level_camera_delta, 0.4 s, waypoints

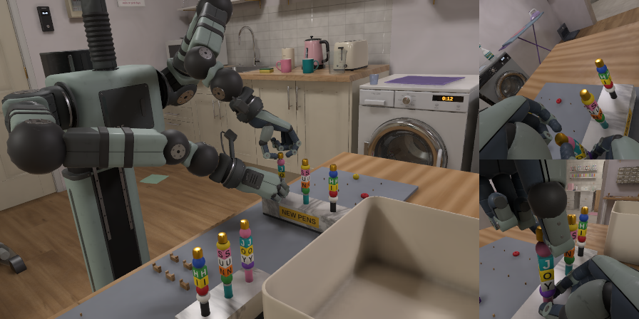R 65 343 764, 46 67 59, 79 0 -61, 2, tips 14 28 105, 13 49 105, 5 37 56, -8 35 50. L 72 268 769, 7 97 -24, -96 0 -27, 9, tips 15 -24 90, 15 -55 91, 5 -36 62, -8 -34 55. Base. Camera 410, -3 32 95, 100 8 0

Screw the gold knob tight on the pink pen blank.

R500500500500500500498t500504499i501496499m500500500r500500500 L500500502500506500493t500496501i500507501m500500501r500500501 B500500500
